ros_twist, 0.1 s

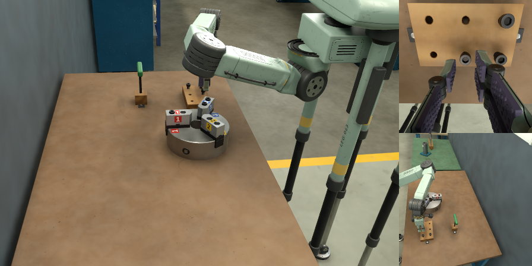R 476 -271 892, 0 0 -100, 0 -100 0, 26. Base. Camera 745 1013 1544, -16 -82 -55, -99 16 5

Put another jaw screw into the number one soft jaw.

twist: {linear: {x: 0.003, y: 0.005, z: -0.024}, angular: {x: 0.00, y: 0.00, z: 0.00}}
gripper: {position: 0.026}
cmd_vel: {linear: {x: 0.000, y: 0.000}, angular: {z: 0.00}}
